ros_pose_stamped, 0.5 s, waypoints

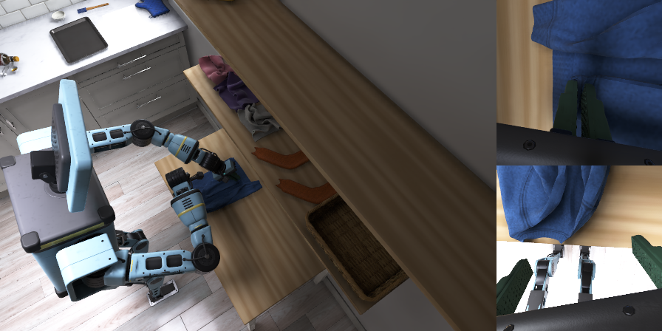R 395 -73 971, 6 3 -100, 27 -96 -2, 110. L 654 -30 829, 50 -28 -82, -81 19 -56, 7. Base. Camera 322 -699 2236, 26 43 -87, 85 -53 -1
right_pose: {position: {x: 0.3946, y: -0.0732, z: 0.9714}, orientation: {x: -0.990, y: -0.137, z: -0.031, w: 0.013}}
right_gripper: {position: 0.1096}
left_pose: {position: {x: 0.6538, y: -0.0299, z: 0.8290}, orientation: {x: -0.574, y: 0.762, z: -0.274, w: 0.121}}
left_gripper: {position: 0.0067}
base: {forward: 0.0000, left: 0.0000, turn_left: 0.000}

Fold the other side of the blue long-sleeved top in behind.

right_pose: {position: {x: 0.3950, y: -0.0767, z: 0.9714}, orientation: {x: -0.990, y: -0.137, z: -0.031, w: 0.013}}
left_pose: {position: {x: 0.6562, y: -0.0287, z: 0.8497}, orientation: {x: -0.573, y: 0.762, z: -0.274, w: 0.121}}
left_gripper: {position: 0.0361}
base: {forward: -0.0005, left: 0.0006, turn_left: 0.001}
